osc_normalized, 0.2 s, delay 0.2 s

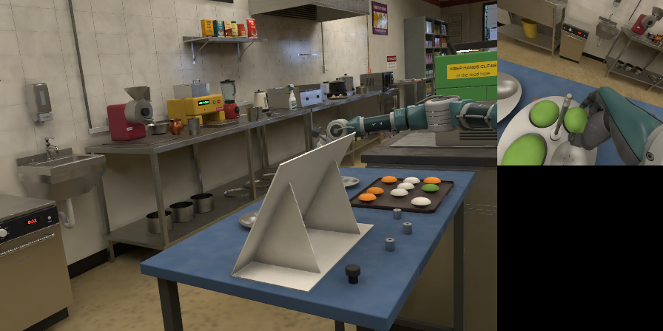R 760 -300 59, 5 31 -95, 98 -18 0, 32, tips 14 14 125, 15 78 126, 6 44 68, -10 41 61, -22 40 55. Base. Camera 63 1018 440, 56 -80 -20, -83 -55 -9

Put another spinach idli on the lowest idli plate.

[0.000, 0.000, 0.000, 0.000, 0.000, 0.000, 0.27, 0.001, -0.007, 0.000, 0.001, 0.013, 0.001, 0.000, 0.000, 0.000, 0.000, 0.000, 0.000, 0.000, 0.000, 0.000, 0.000, 0.000, 0.000]
